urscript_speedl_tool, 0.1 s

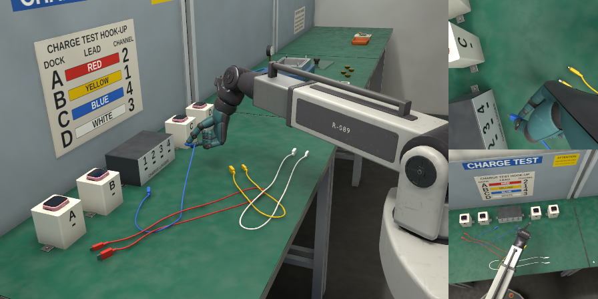R -109 498 1211, -90 43 -13, 40 89 21, 0, tips 17 43 122, 16 59 122, 7 33 71, -8 29 64, -17 31 56. Base. Camera 590, -1 40 92, 100 3 0

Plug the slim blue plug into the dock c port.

speedl(in_tool([0.063, 0.043, -0.046, 0.65, -0.30, 0.11]), a=5)
rq_move(255)
set_thumb([-0.003, -0.017, 0.009])
set_index([-0.004, 0.011, 0.005])
set_middle([0.000, 0.000, 0.000])
set_ring([0.000, 0.000, 0.000])
set_little([0.000, 0.000, 0.000])
set_base([0.000, 0.000, 0.00])
